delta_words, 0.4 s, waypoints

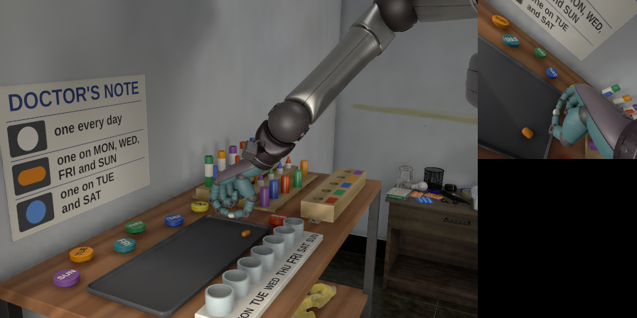R -14 344 887, 0 100 0, -87 0 49, 3, tips 18 33 107, 19 58 108, 6 44 69, -10 40 61, -21 39 55. Base. Camera 362, 0 24 97, 100 0 0

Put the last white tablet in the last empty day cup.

R right 87 up 27 near 49 ccw 2 close 3t500504498i500496498m500500496r500501497l500501497 B500500500
